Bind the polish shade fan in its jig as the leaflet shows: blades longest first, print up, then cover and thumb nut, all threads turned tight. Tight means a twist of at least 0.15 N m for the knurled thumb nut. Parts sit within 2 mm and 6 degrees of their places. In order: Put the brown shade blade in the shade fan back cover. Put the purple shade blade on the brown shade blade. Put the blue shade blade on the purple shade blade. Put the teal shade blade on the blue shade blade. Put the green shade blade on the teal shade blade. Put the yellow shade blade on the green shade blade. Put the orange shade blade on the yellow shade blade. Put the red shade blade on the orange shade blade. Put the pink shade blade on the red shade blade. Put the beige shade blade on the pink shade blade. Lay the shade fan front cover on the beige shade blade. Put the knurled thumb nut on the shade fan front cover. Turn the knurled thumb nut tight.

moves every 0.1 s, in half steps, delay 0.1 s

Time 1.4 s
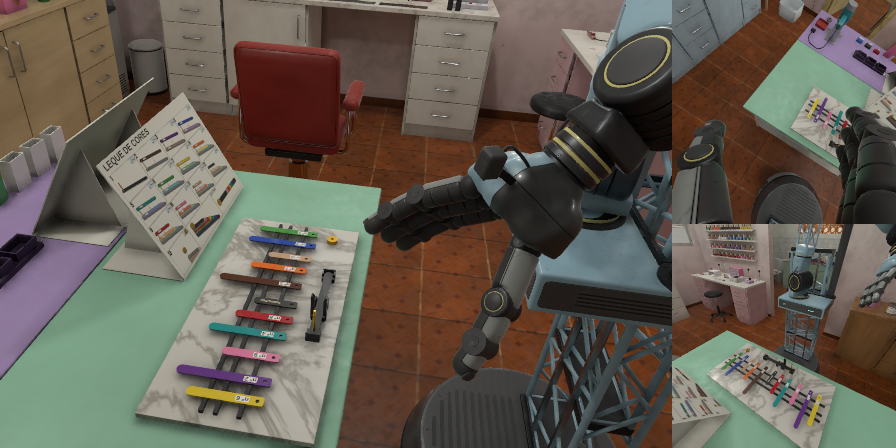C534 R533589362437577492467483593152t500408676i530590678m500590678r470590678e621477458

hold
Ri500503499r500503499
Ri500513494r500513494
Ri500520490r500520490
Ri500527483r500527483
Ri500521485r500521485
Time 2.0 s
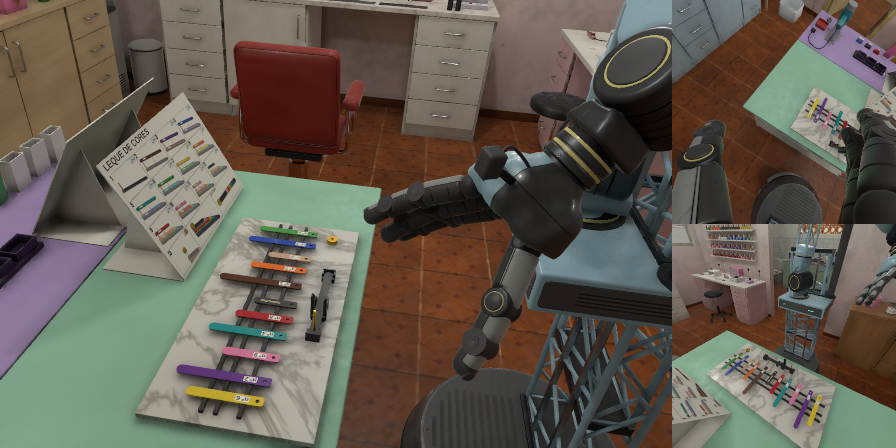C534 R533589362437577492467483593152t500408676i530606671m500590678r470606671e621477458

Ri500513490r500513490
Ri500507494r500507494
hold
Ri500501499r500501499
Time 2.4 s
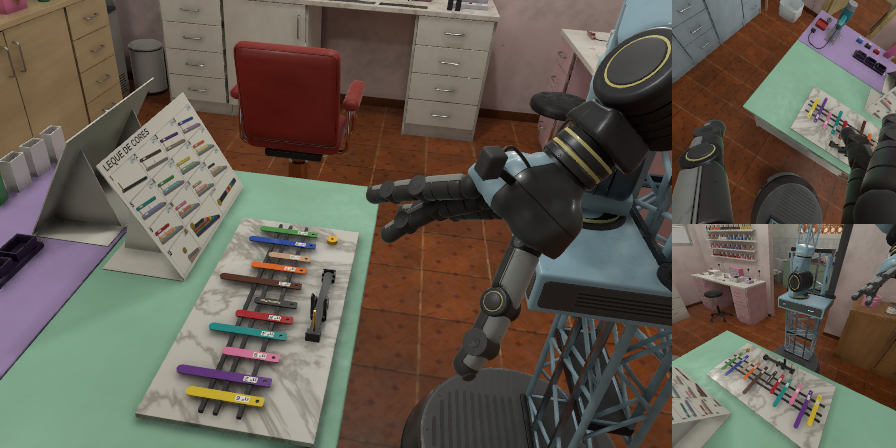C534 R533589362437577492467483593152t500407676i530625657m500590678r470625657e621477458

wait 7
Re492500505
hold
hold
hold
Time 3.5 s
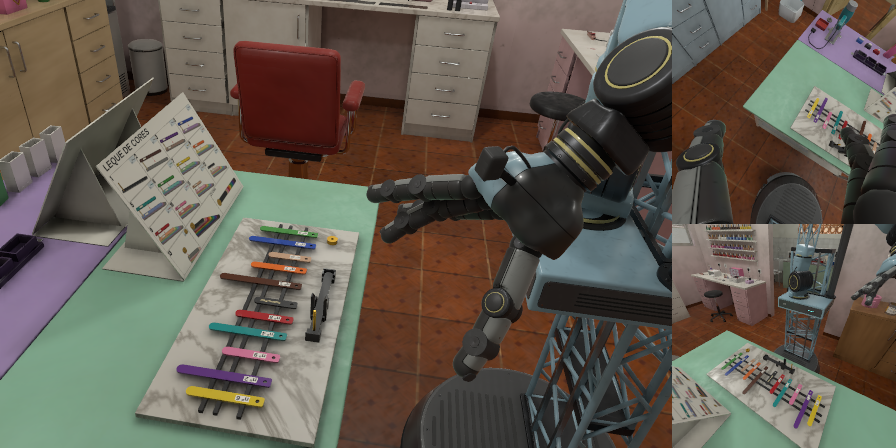C534 R533589362437577492467483593152t500407676i530625657m500590678r470625657e621477459

hold
hold
hold
Re493500503
hold
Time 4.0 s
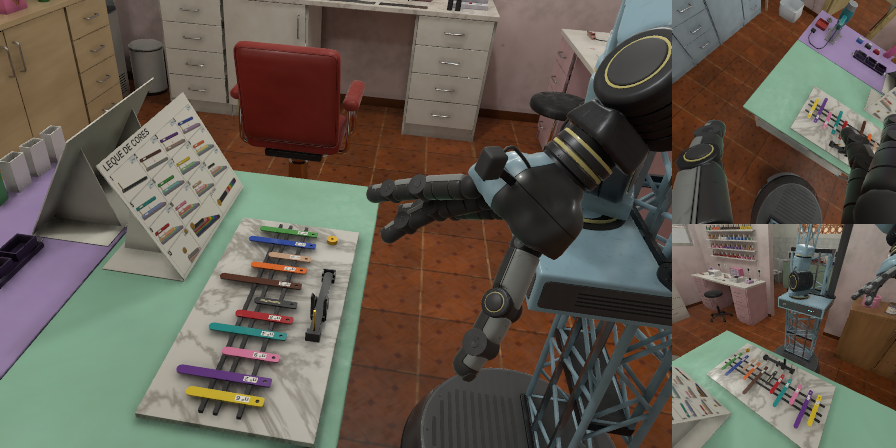C534 R533589362437577491467483593152t500407676i530625657m500590678r470625657e620477459

hold
hold
hold
Re493500503
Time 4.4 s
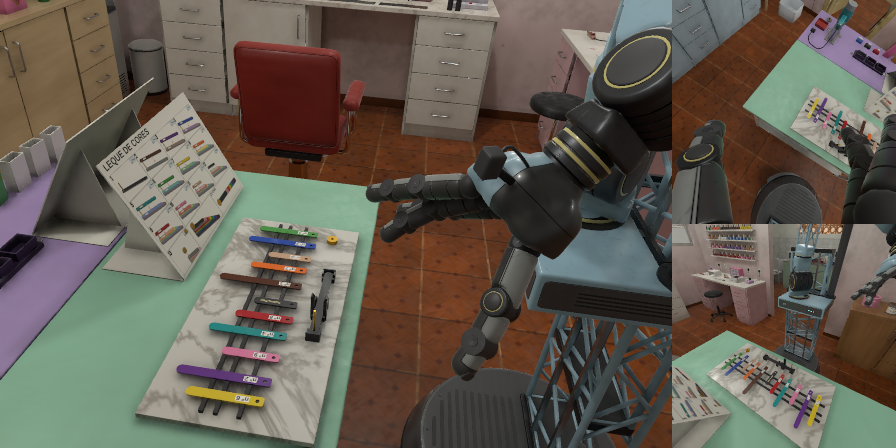C534 R533589362437577492467483593152t500407676i530625657m500590678r470625657e620477459

hold
hold
hold
Re493500503
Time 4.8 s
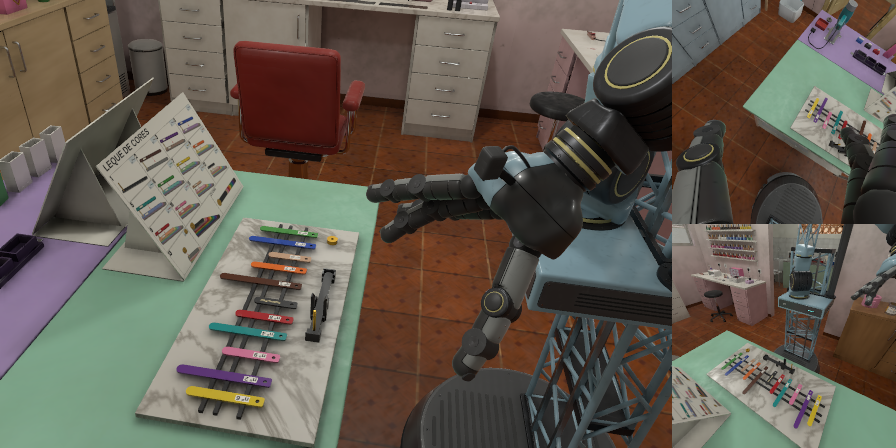C534 R532589363437577492467483593152t500407676i530625657m500590678r470625657e619477460

hold
Rt500502500m500498500
R498500503502498501500t500505500m500495500
R497500505503496502500t500508500m500492500
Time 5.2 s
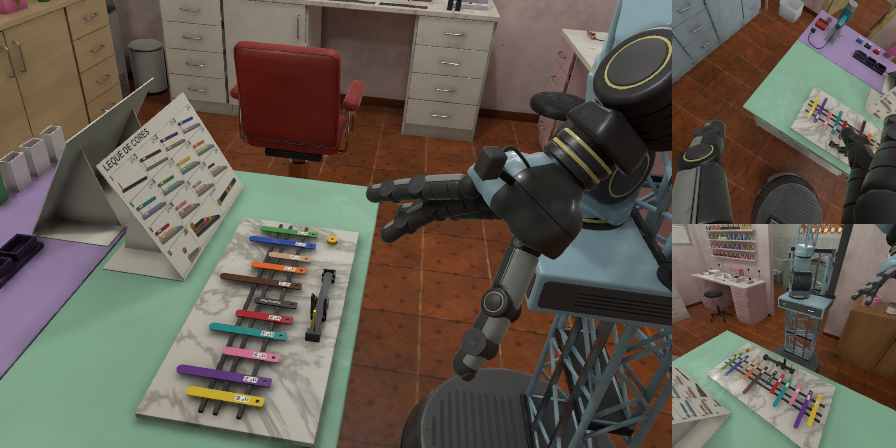C534 R532589362437577491467483593152t500409676i530625657m500589678r470625657e618477460

R492500509504494505500t500510500m500491500
R487500513504492505500t500510499m500490499
R484500518506488506500t500509499m500490499
R479500522509484508500t500507500m500490500
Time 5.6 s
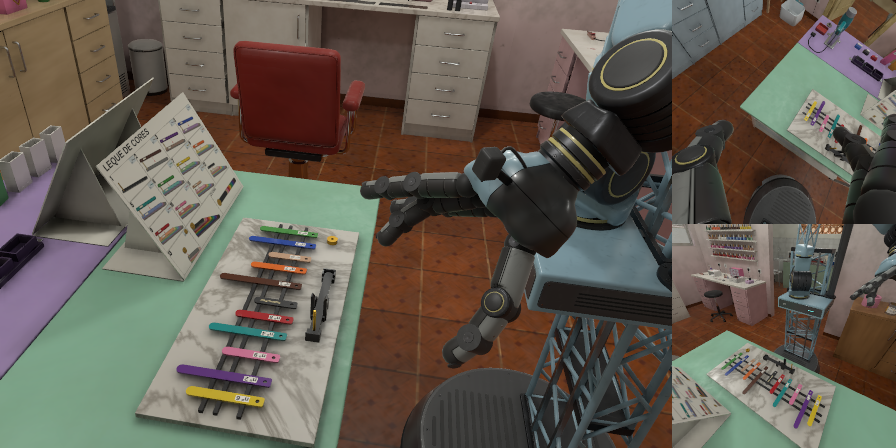C534 R531589364436576491463480591135t500419676i530625657m500578678r470625657e619477461

R476500527510482511500t500506500m500490500
R471500531513480513500t500507500m500489500
R467498538515476514500t500507500m500489500
R465500542517474515500t500508500m500489500
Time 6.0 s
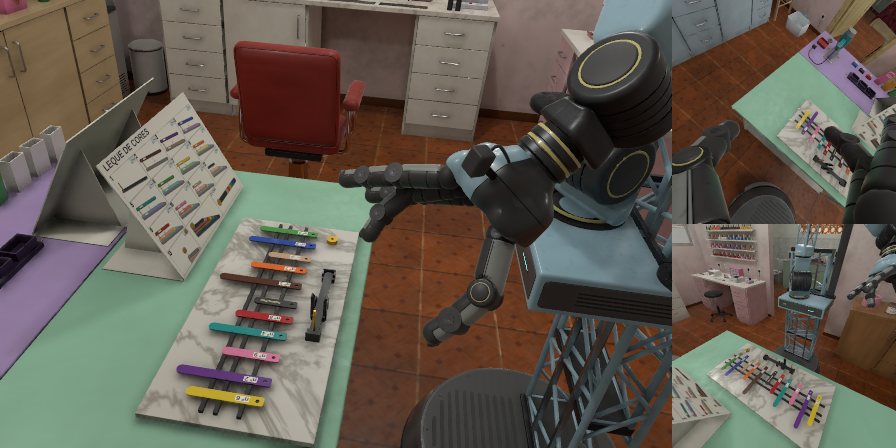C534 R526589369432572488454471584114t500428676i530625657m500564678r470625657e622476463

R462500550518472516500t500508499m500489500
R460500553521470515500t500509500m500489500
R458500556524470515500t500509500m500489500
R457500558524470515500t500509500m500489500
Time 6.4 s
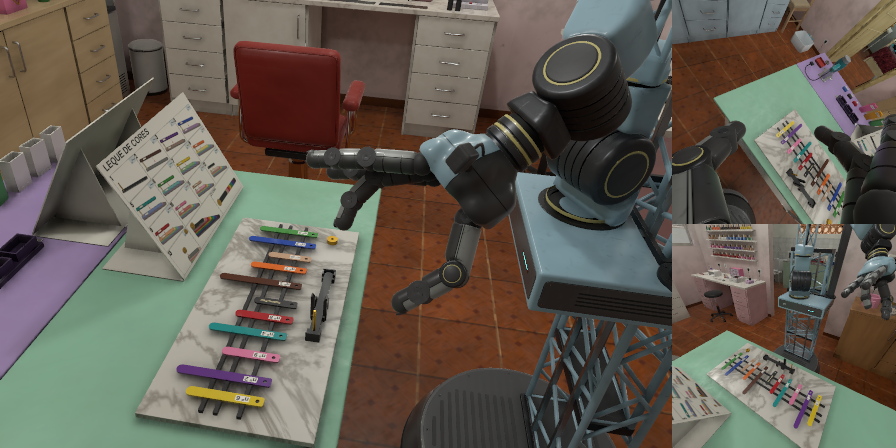C534 R517589380427566482441453566088t500438676i530625657m500549678r470625657e628476466

R459500559524470515500t500509500m500488500
R462500561525470513500t500509500m500488500
R464498562527472514500t500509500m500488500
R464500562528472512500t500510500m500488500e516500501
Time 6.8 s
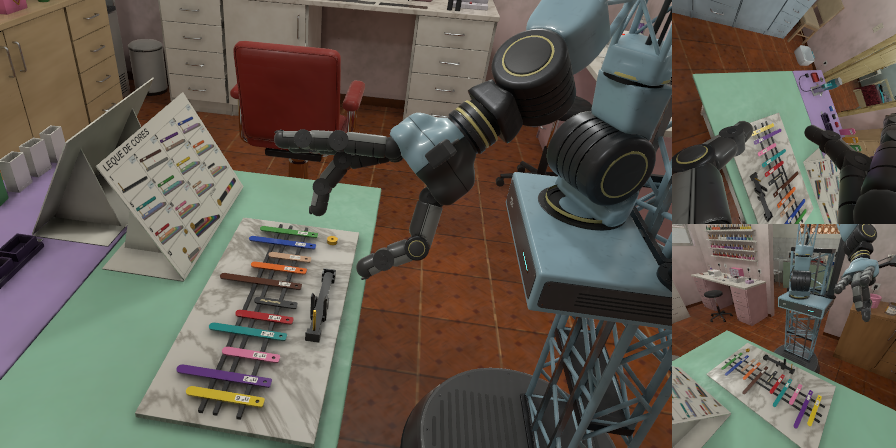C534 R509589392426563478434438542064t500448676i530625657m500535678r470625657e631476468

R464500562529472511500t500511500m500489500
R464500565529472511500t500512500m500489500
R468500567530472509500t500512500m500495500
R469500565531472507500t500512500m500495500
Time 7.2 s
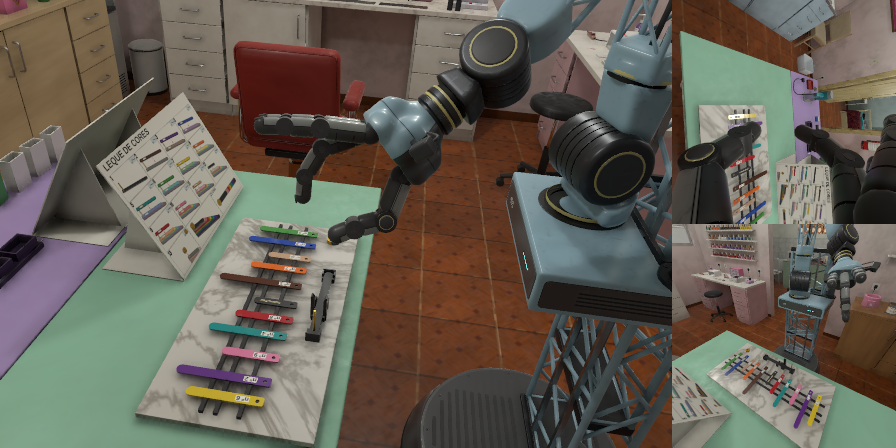C534 R502589404426562475434427515038t500460676i530625657m500522678r470625657e633476469

R470502564532472506500t500512500m500496500
R471508566533472504500t500512500m500496500
R472516568535470500500t500512500
R474524569535468496500t500504498i500499501m500492497r500499501
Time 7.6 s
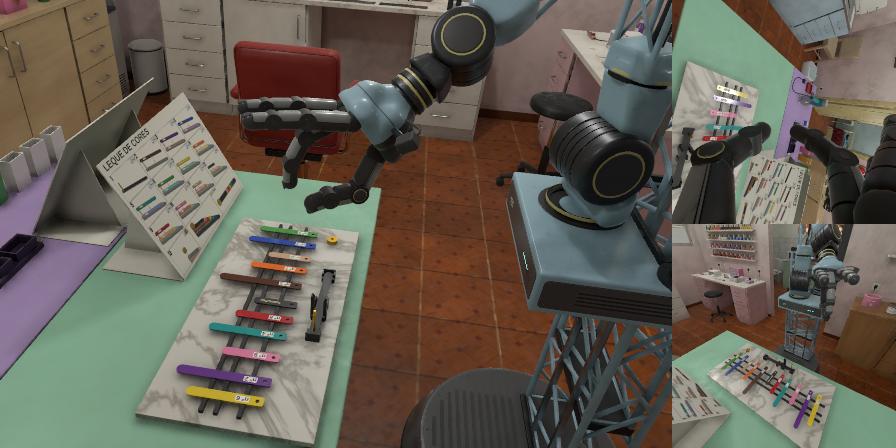C534 R496590417429565474436424484020t500474676i530625657m500517678r470625657e632476470

R474532569537466493500t500512495i500494505m500480491r500494505
R476540570539466491500t500503500i500500499m500501501r500500499
R478548569539464486500t500504499i500500499m500499500r500500499
R481554568538462481500t500510497i500496504m500491496r500496504
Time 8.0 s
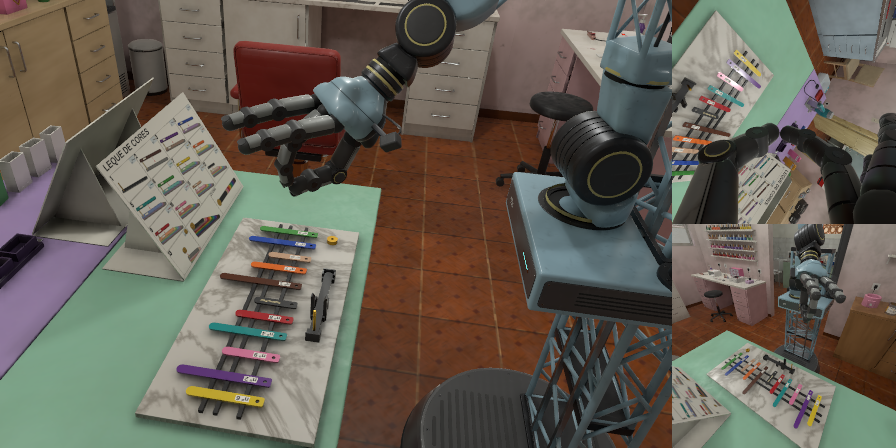C534 R491597431439575476441436450003t500482674i530622659m500508675r470622659e623476470

R480560570537462478500t500499501i500502499m500507502r500502499
R480566570536460475500
R483572569536460473500
R484574568535460470500i500503497r500503497
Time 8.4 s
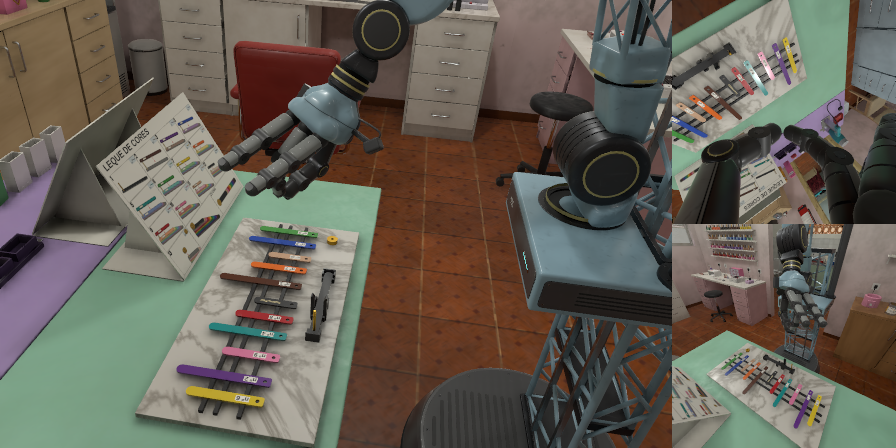C534 R488608443455587481451458424006t500483674i530622659m500512677r470622659e611477471

R487574567531462470500t500499501
R489572564528464470500
R491572556521470473500
R493574550517474476500
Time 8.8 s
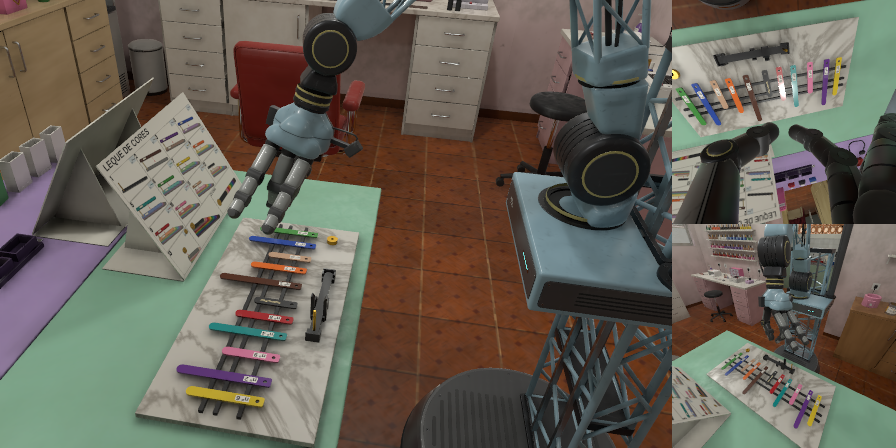C534 R486625458481598493472487405012t500481676i530622659m500516678r470622659e586483475

R496574545513482480500
R496574540509486482500
R499574532506492487500
R498574527504494490500
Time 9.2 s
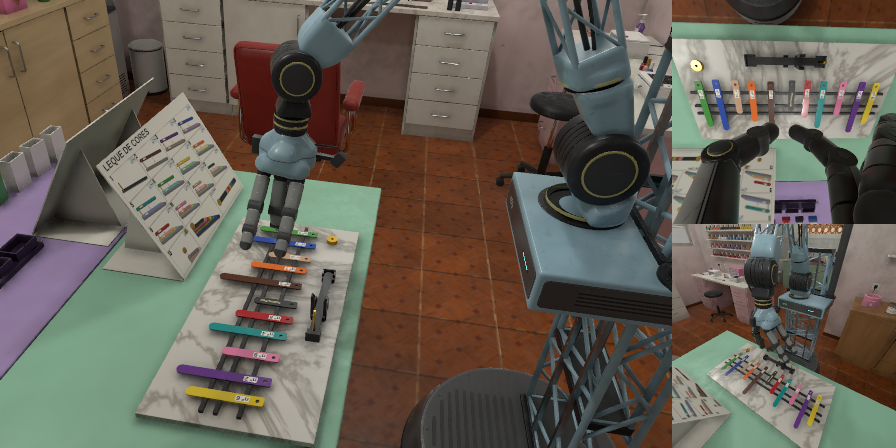C534 R485640467496600499483498401012t500481676i530622659m500516678r470622659e570491478

R499574521501498494500
R499574516500500496500
R501572510501500498500
R501568506
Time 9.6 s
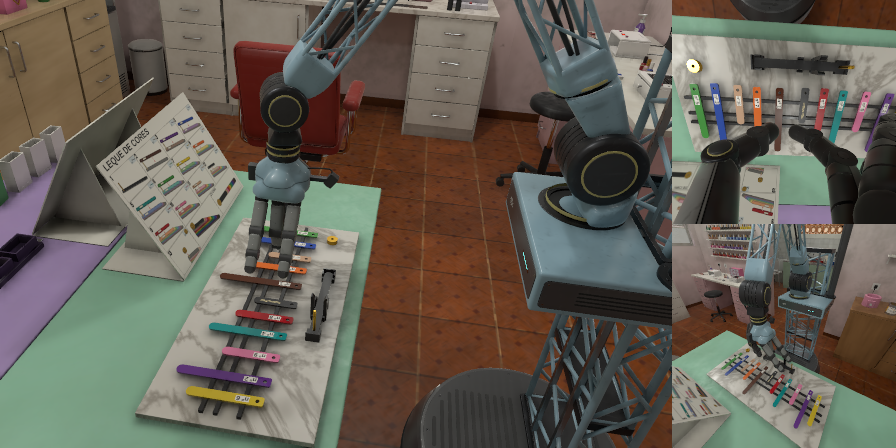C534 R485653471500600500485500401012t500481676i530622659m500516678r470622659e561496480

R500560500
R500554500
R500546500
R502540501
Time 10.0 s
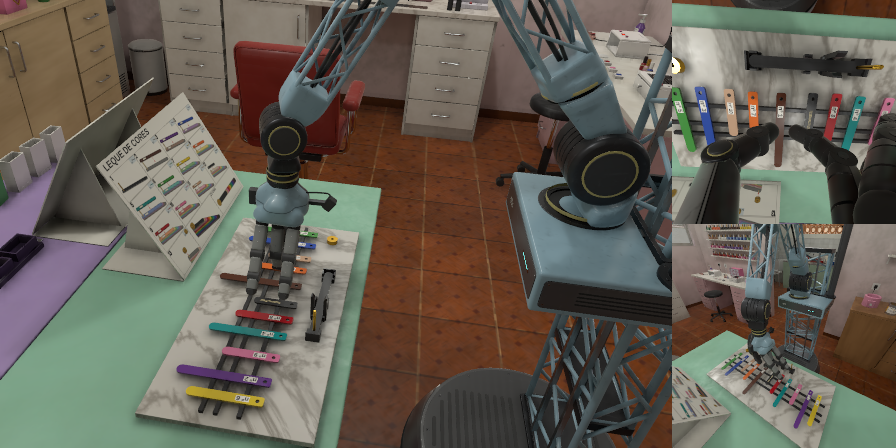C534 R485667472500600500485500401012t500481676i530622659m500516678r470622659e550503480

R500532500
R500524500
R500516500
hold
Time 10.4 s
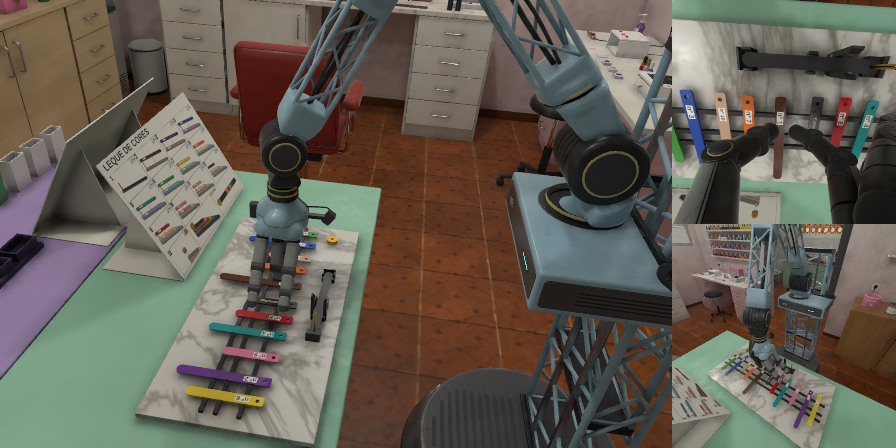C534 R485673472500600500485500401012t500481676i530622659m500516678r470622659e547506480

R500502500
R500500500
hold
hold
hold
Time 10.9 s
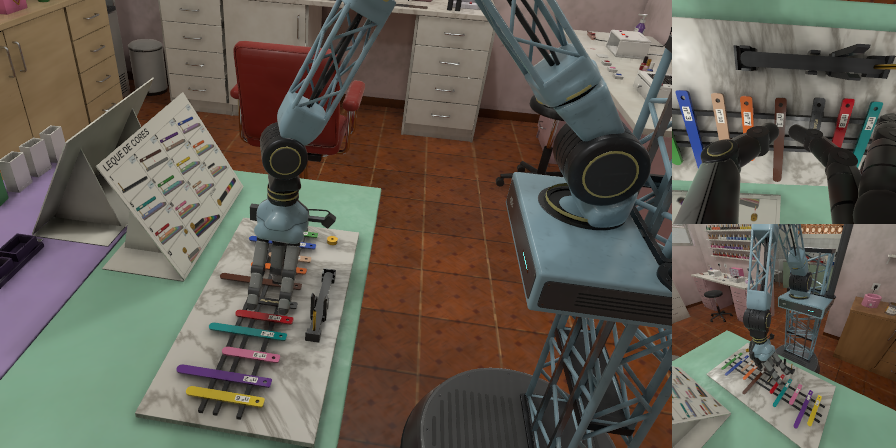C534 R485674472500600500485500401012t500481676i530622659m500516678r470622659e547506480

R503502502
R506504501
R510506504
R508506503
R505510503
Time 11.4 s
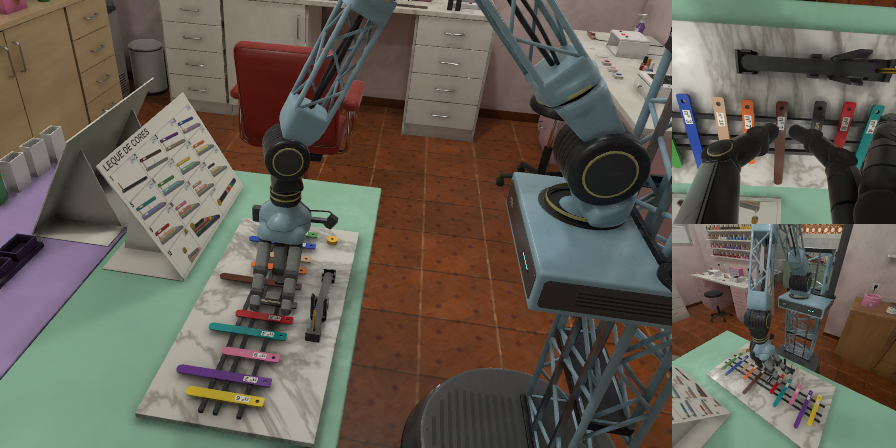C534 R487675472500600500485500401012t500481676i530622659m500516678r470622659e546506480

R502512501
R500512500
R500512500
R500512500
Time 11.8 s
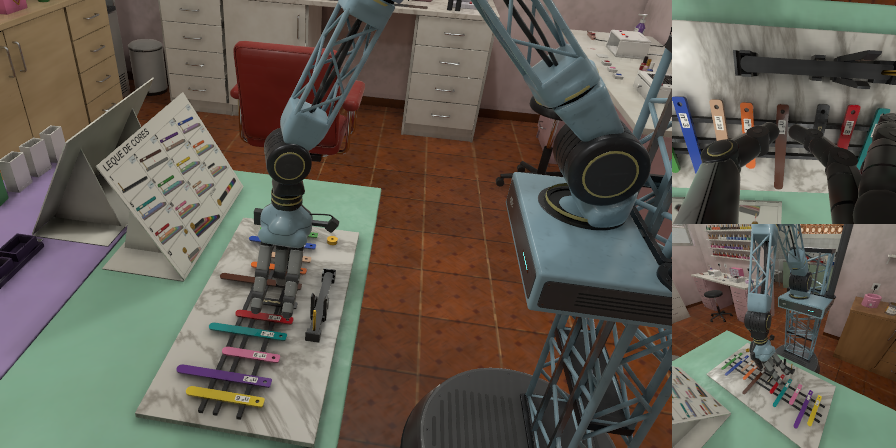C534 R487678472500600500485500401012t500481676i530622659m500516678r470622659e545508480

R500512500
R500512500
R500512500
R500510500
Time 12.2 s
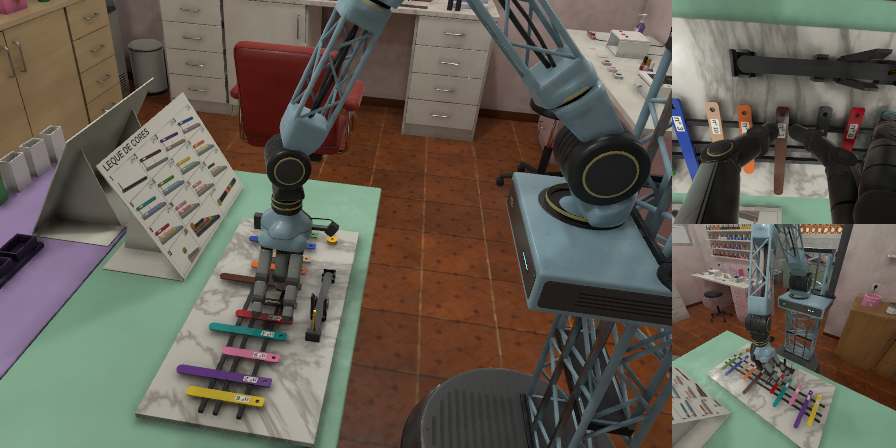C534 R487680472500600500485500401012t500482676i530622659m500516678r470622659e544509480

R500500500
hold
hold
hold
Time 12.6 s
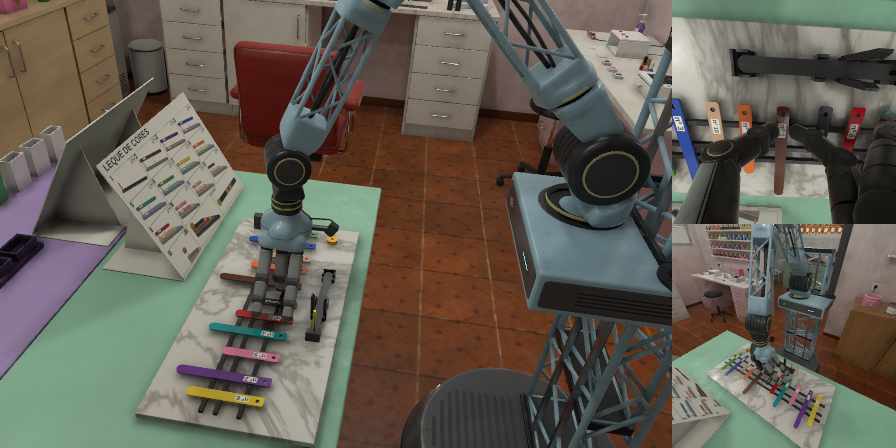C534 R487680472500600500485500401012t500482676i530622659m500516678r470622659e544509479

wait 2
R496502500t500503500i500503498m500497500r500503498
R493502500t500505500m500496500
Rm500495500
Rt500505500m500495500
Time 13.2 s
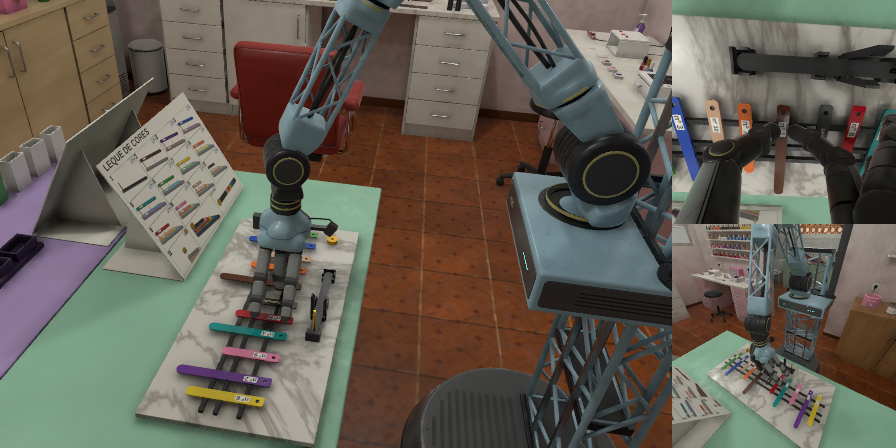C534 R486680473500600500485500401005t500485676i530624657m500513678r470624657e543509480

Rt500505500m500495500
Rt500505500m500495500
Rt500501499m500498499
Rt500508497i500496503m500486494r500496503
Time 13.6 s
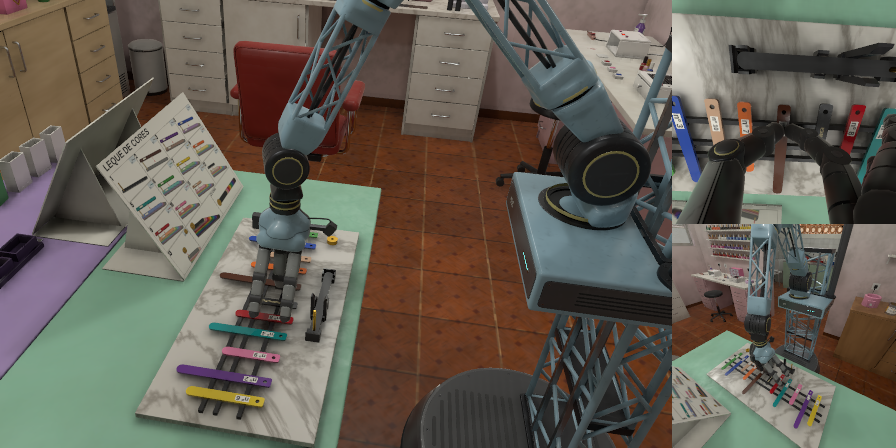C534 R486679472500600500485500401000t500488676i530625657m500510679r470625657e543509480

Rt500514493i500493506m500476488r500493506
Rt500518491i500492506m500471484r500492506
Ri500492506m500472485r500492506
R502496501i500492506r500492506
R502488501i500492505r500492505
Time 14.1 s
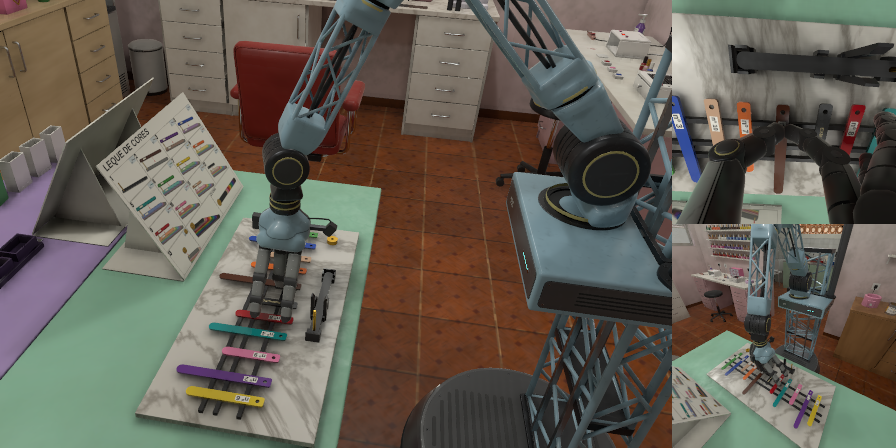C534 R486680472500600500485500401000t500489675i530616664m500508678r470616664e543509480

R501470498500504500500i500492505r500492505
R502448497500508500500i500492505r500492505
R508434491500518500500i500492505r500492504
R512428484500530500500i500492504r500492504
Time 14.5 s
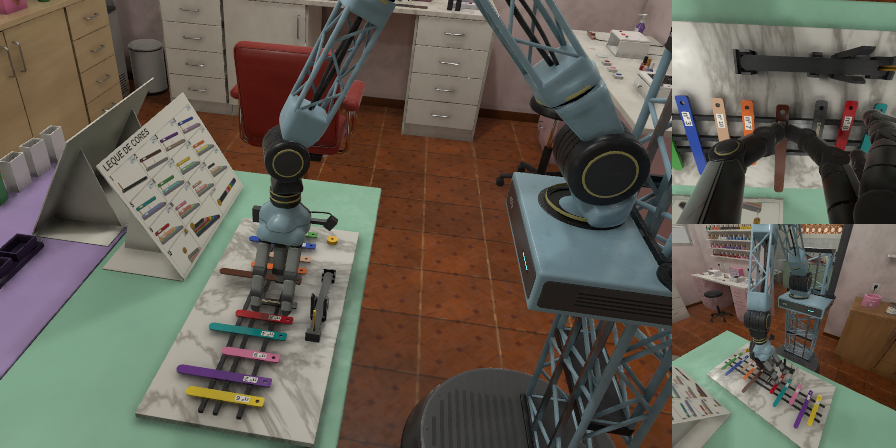C534 R486674472500600500482500402000t500489675i530606670m500508678r470606670e547506480

R519436477498544499500i500492504r500493504
R523452470498558499500
R527472467498568499500i500496502r500495503
R529488461500572500500
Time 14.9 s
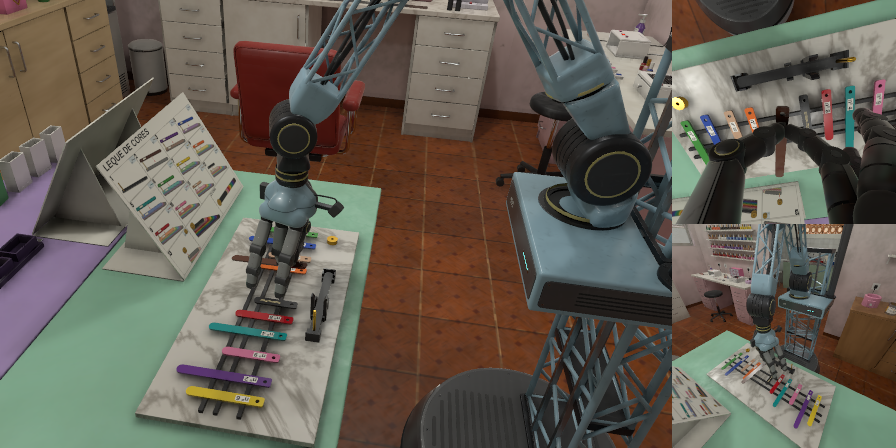C534 R490661468500600500455500411000t500489675i530597675m500508678r470598675e558498474

R530498460501574498500
R530500460499576497500
R529500461498576499500
R530500462500576500500
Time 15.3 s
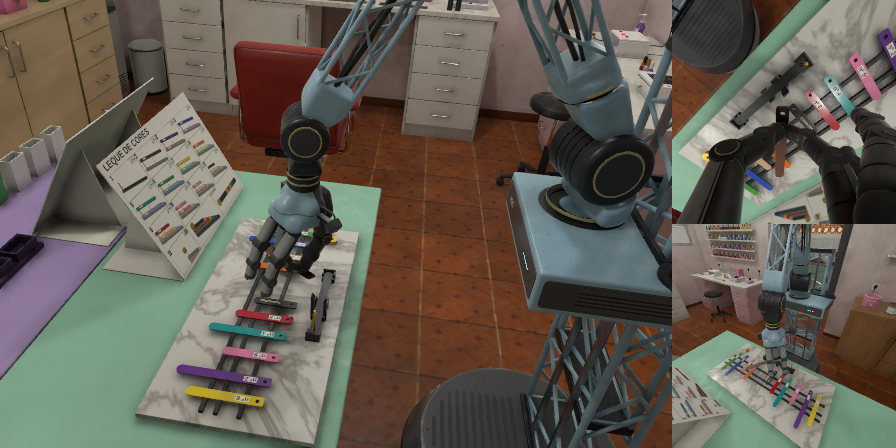C534 R496660460500600500416500446000t500489675i530595676m500508678r470594676e562495464

R530500462500572500500
R527500465498564499500
R521500473498552499500
R514500481500540500500
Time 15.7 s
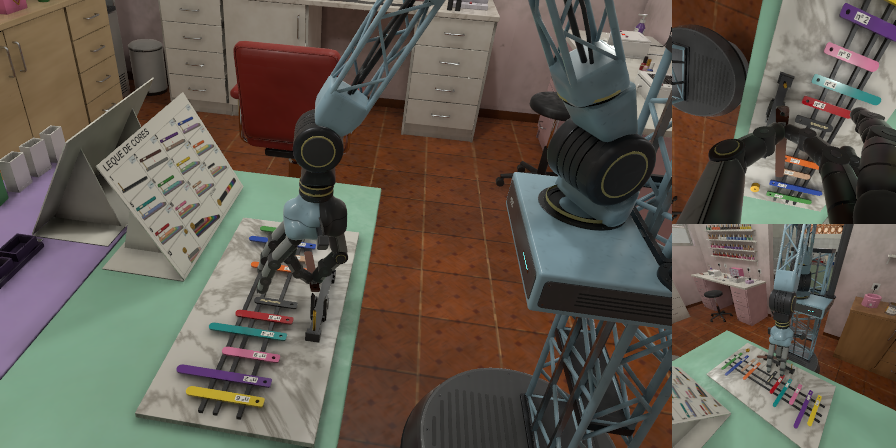C534 R502660453500600500400500493000t500489675i530595676m500508678r470594677e566494455

R511502486500526500500
R507502493500514500500
hold
hold
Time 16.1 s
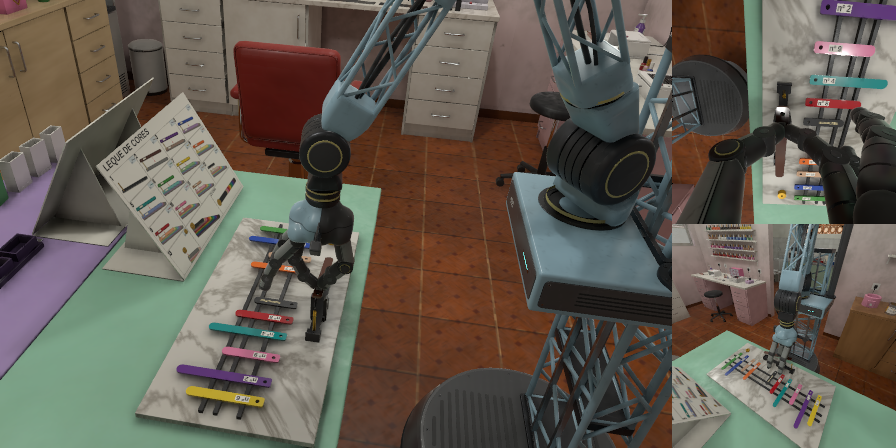C534 R504660450500600500401500515000t500489675i530595676m500508678r470594677e568494451

hold
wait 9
R500502496506502499500e502506471
R498504492514502497500e502512447
R497506486521500497500
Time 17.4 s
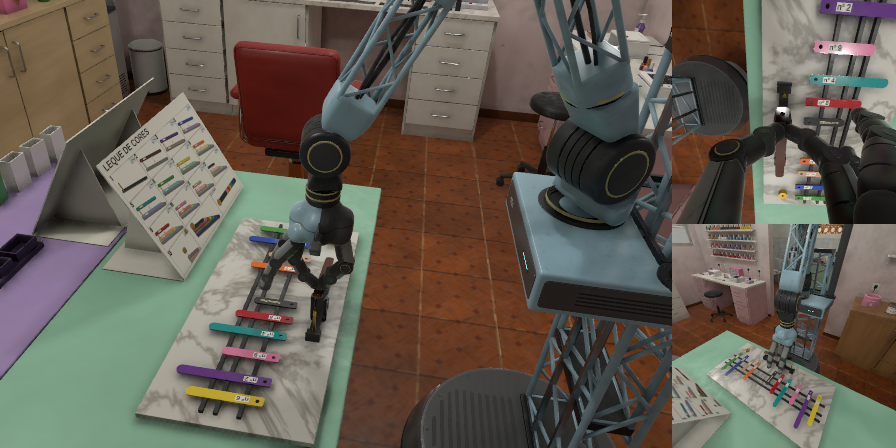C534 R504660450500600501401500515000t500489675i530595676m500508678r470594677e568494450

R497506486523500498500
R497506489523500498500
R497506489520500498500
R498504492513500498500
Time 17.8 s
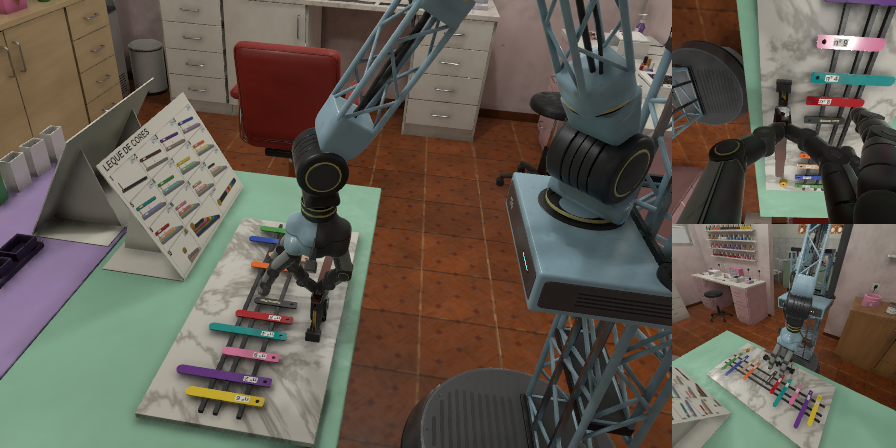C534 R503661448503599515401500516000t500489675i530595676m500508678r470594677e568498436

hold
hold
hold
R500500500
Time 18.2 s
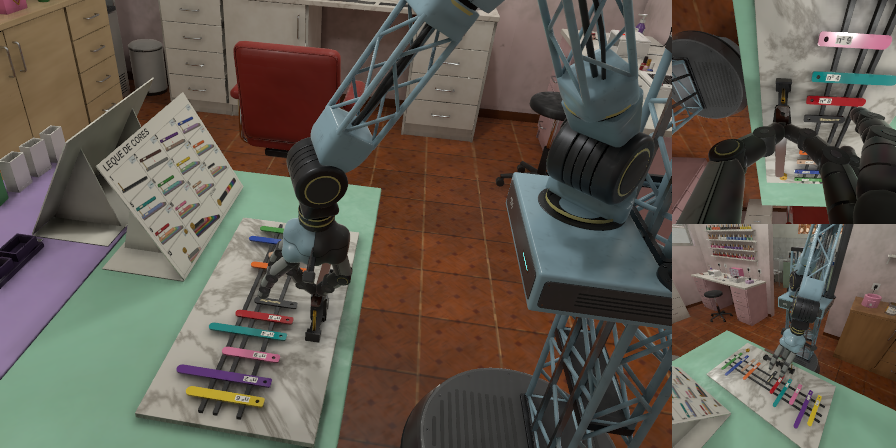C534 R503662447503598521401500516000t500489675i530595676m500508678r470594677e568499432

hold
hold
R499502497
R500506493
R498510492
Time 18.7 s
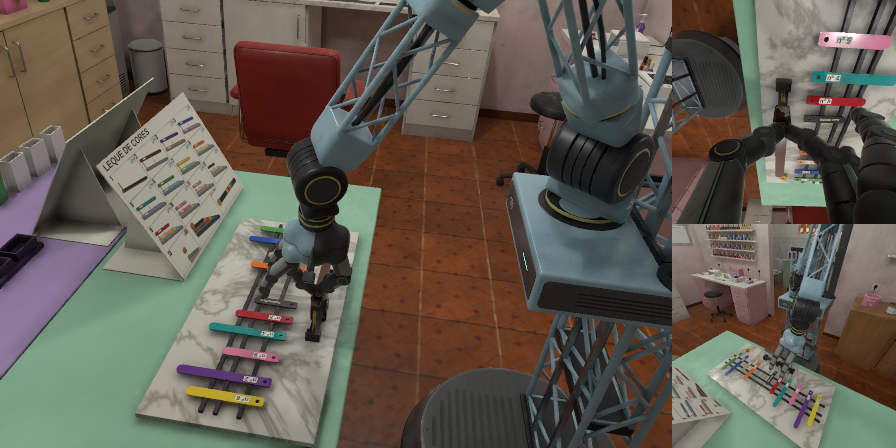C534 R503662446503598521401500516000t500489675i530595676m500508678r470594677e568500431

R498512492
R499512494
R499512497
R501510498
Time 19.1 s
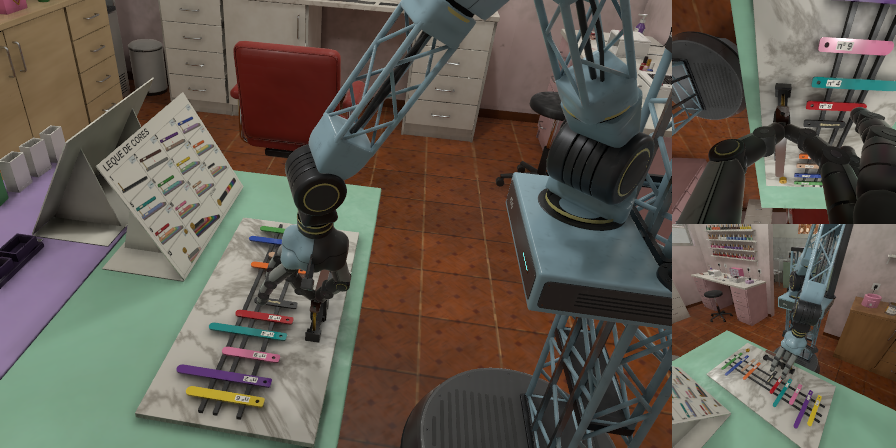C534 R503664445503598521401500516000t500489675i530595676m500508678r470594677e567501430

R501508498
R500506500
R500508500
R500514500
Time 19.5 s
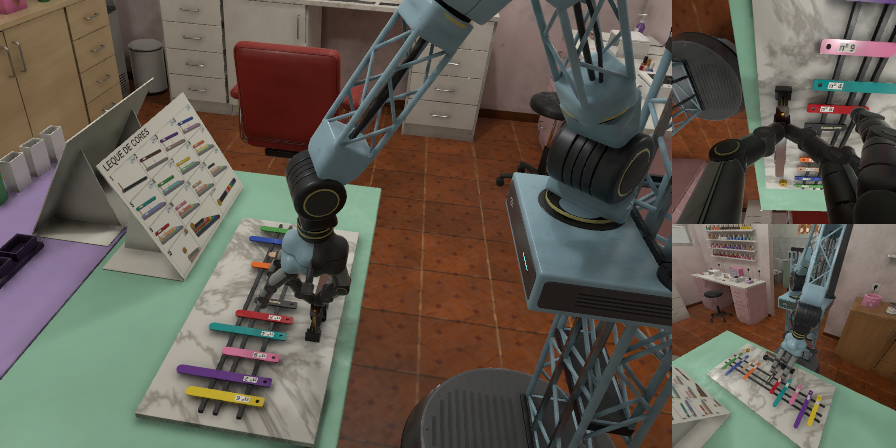C534 R503666445503598521401500516000t500489675i530595676m500508678r470594677e566502429

R500520500
R500526500
R500528500
R502530501
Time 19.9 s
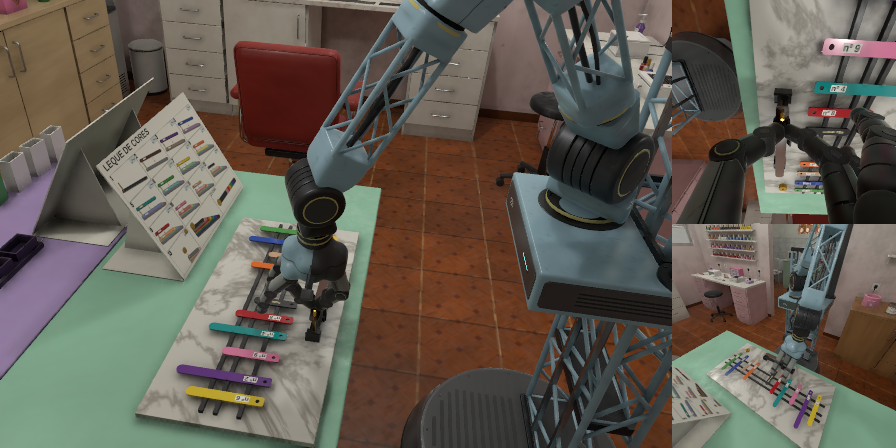C534 R503670445503598521401500516000t500489675i530595676m500508678r470594677e563504428

R499532502
R499528502
R500520500t500517492r500501500
R500512500t500512494i500507497m500481489r500508496
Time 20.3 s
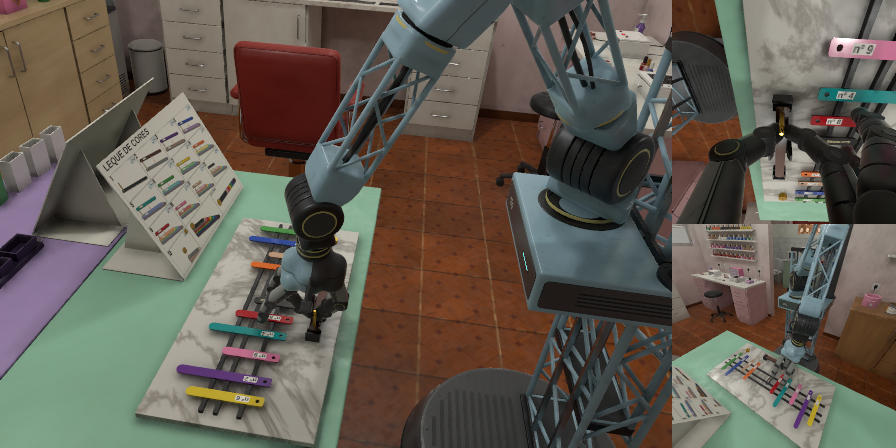C534 R503676445503598521401500516000t500489675i530595676m500508678r470594677e559508426

R500506500t500501498i500517491m500496496r500517491
Rt500493500i500522487m500507500r500523485
Rt500492501m500508501r500520486
Ri500514489r500514489
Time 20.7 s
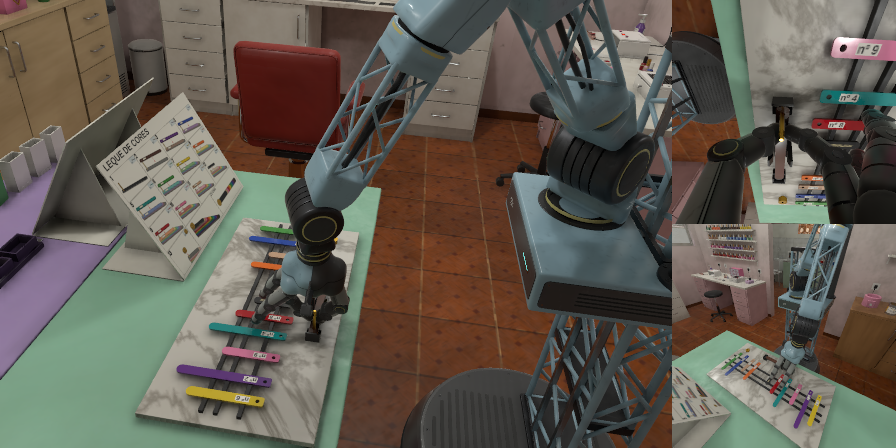C534 R503678445503598521401500516000t500488674i530611668m500510677r470611668e558509426

Rt500494502
Rt500496501
Rt500497501
R500494500
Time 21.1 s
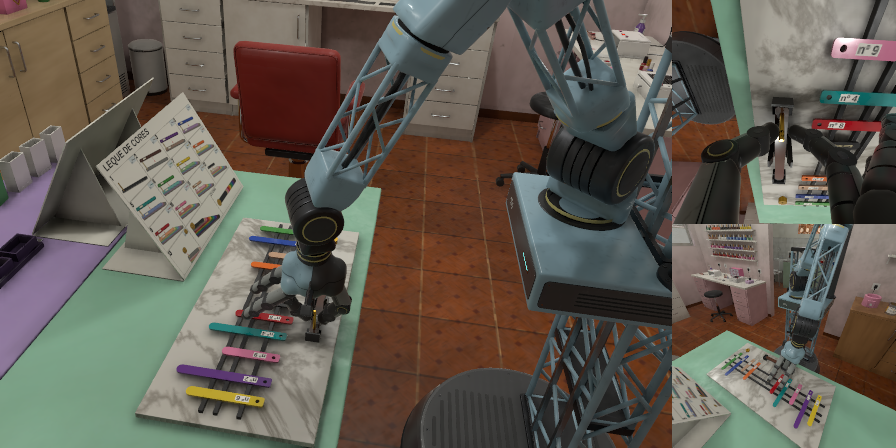C534 R503678445503598521401500516011t500481676i530624658m500516678r470624658e558509426

R500484500t500501500
R500466500
R502446501
R500438500
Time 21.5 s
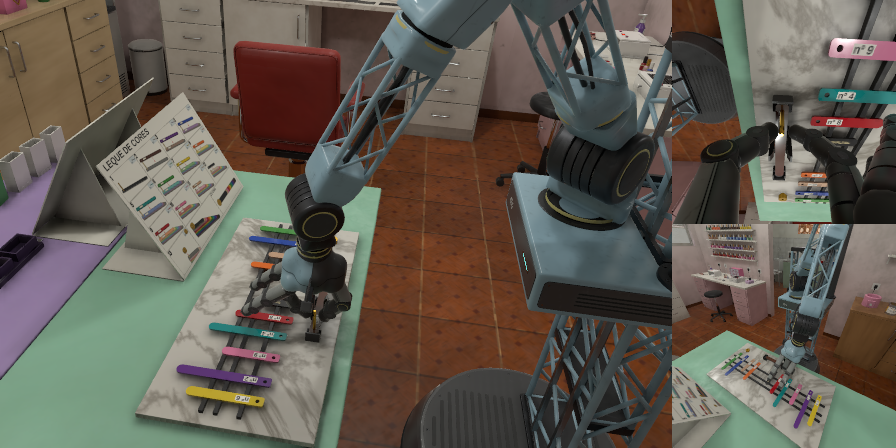C534 R503675445503598521401500516012t500481676i530624657m500516678r470624657e560507427

R498442499500498500500
R494458491498488499500
R488476481498476499500
R478490470496462500500
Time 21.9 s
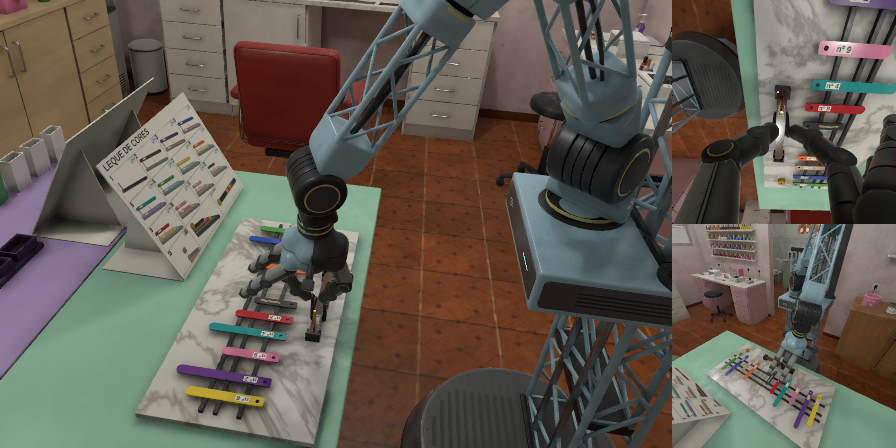C534 R502663443502598520401500510012t500481676i530624657m500516678r470624657e568500431

R470498460494450499500
R462500451491438499500
R460500443491428499500
R456498438490422496500
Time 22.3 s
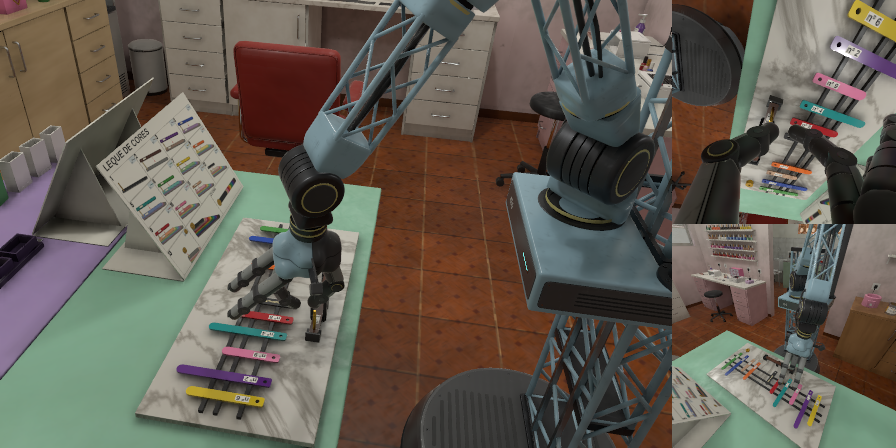C534 R497662436497599516402501479012t500481676i530624657m500516678r470624657e566500434

R454498438491422495500
R452500440490422494500
R454500438490422494500
R454500441493424493500
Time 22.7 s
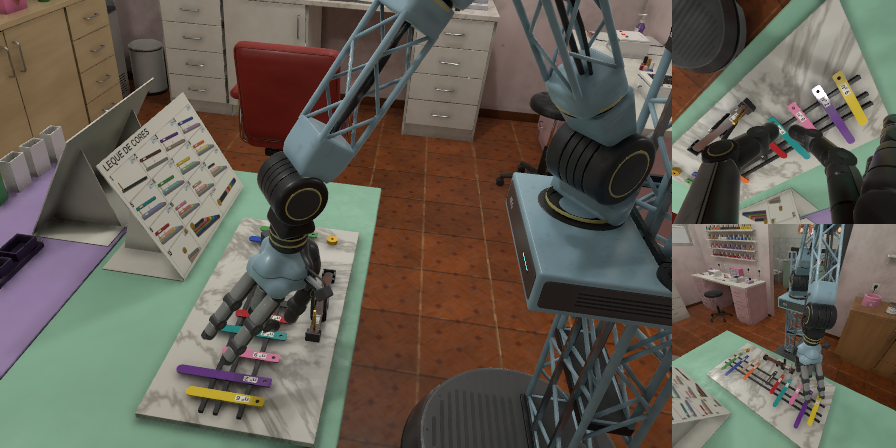C534 R488662423495600507428501431012t500481676i530624657m500516678r470624657e559502441

R458500446494430491500
R466506453495442492500
R473516464496456495500e461530506
R481530474498470496500
